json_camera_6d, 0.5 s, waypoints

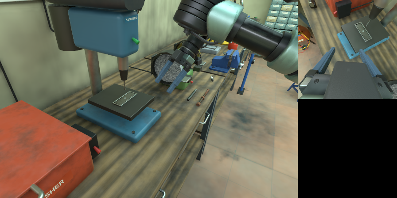R 57 -55 697, -58 80 18, -45 -49 75, 80. Camera 1312, 2 -84 -54
{"arm": {"position": [0.057, -0.055, 0.697], "rotation": [-0.683, -0.352, -0.640, -0.449, -0.489, 0.748], "gripper": 0.080}}

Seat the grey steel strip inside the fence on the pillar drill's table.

{"done": true}
